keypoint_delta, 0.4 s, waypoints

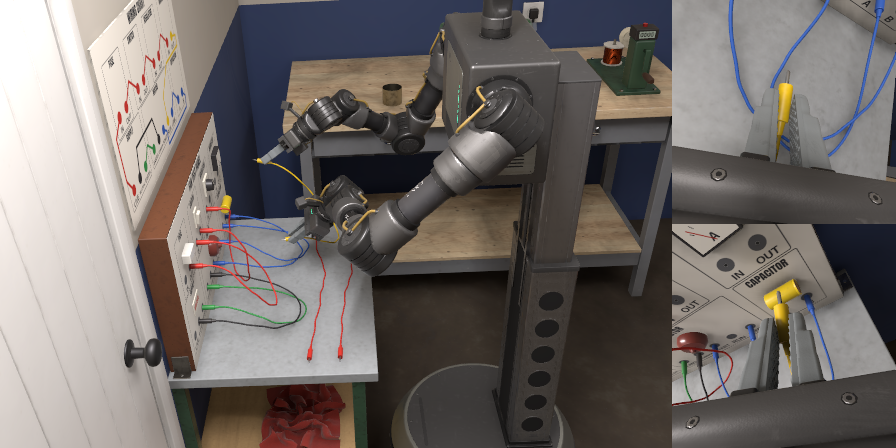R -237 882 1709, -82 58 -7, 13 29 95, 10. L -165 1027 1532, -69 70 18, -5 -30 95, 11. Base. Camera 1128, -3 54 84, 100 5 0

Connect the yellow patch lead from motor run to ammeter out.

R429509512525520472518516452 L387526483499494504496490524 B500500500
